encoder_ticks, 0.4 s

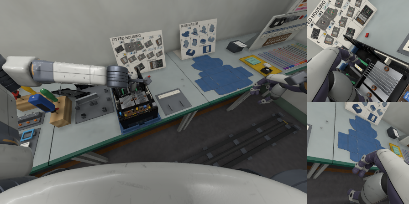R joints 135 108 -114 132 74 -81 30, 390 -430 277, 1 -1 -100, 100 -9 1, 33, tips 15 23 124, 24 71 126, 7 71 125, -10 40 66, -21 39 59. L joints 97 40 -106 123 46 -74 89, 515 104 179, 6 2 -100, -100 7 -6, 77, tips 15 -2 125, 24 -93 126, 7 -96 126, -10 -41 65, -21 -39 60. Torso joints 677. Base. Head 0 54. Camera 123 0 612, 58 0 -81, 0 -100 0
3587,3274,753,3551,2892,1125,2393,33,15,23,124,24,71,126,7,71,125,-10,40,66,-21,39,59,3147,2508,845,3452,2576,1204,3057,77,15,-2,125,24,-93,126,7,-96,126,-10,-41,65,-21,-39,60,677,0,0,2048,2049,2667

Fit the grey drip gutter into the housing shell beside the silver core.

3588,3273,755,3551,2893,1123,2393,33,15,23,124,24,71,126,7,71,125,-10,40,66,-21,39,59,3181,2633,817,3420,2689,1414,2733,47,15,-17,125,24,-79,126,7,-78,125,-10,-41,65,-21,-39,59,676,0,0,2048,2048,2666
